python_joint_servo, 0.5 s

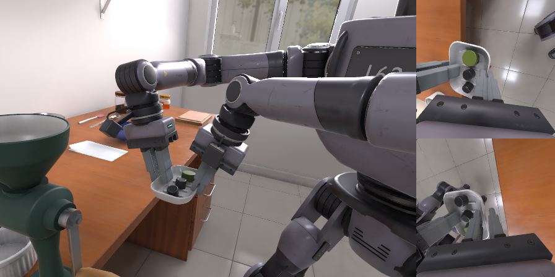R joints 75 46 -79 83 -83 90 -5, 465 -249 76, -21 23 -95, 62 -72 -31, 17. L joints 85 -17 -98 70 -105 68 -48, 405 -188 77, 21 -24 -95, -62 72 -32, 3. Torso joints 313. Camera 616 165 332, -49 -80 -34, -87 49 12
right.servo_j([1.301, 0.799, -1.385, 1.445, -1.442, 1.575, -0.087])
right.gripper.move(0.017)
left.servo_j([1.476, -0.295, -1.707, 1.221, -1.837, 1.191, -0.844])
left.gripper.move(0.003)
torso.move(0.313)

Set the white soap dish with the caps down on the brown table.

right.gripper.move(0.000)
left.servo_j([1.477, -0.294, -1.706, 1.221, -1.838, 1.190, -0.845])
left.gripper.move(0.017)
